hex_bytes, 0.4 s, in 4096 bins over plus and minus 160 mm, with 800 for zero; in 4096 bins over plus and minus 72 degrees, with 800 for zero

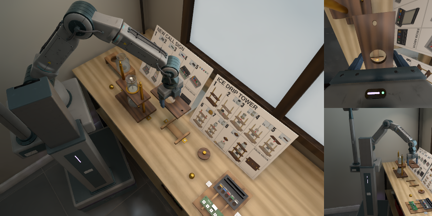R 33 901 618, 2 100 0, 77 -1 63, 83. Base. Camera 1095, -1 84 54, 100 1 0

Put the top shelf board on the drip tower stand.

AC681E4318008008004A7800800800
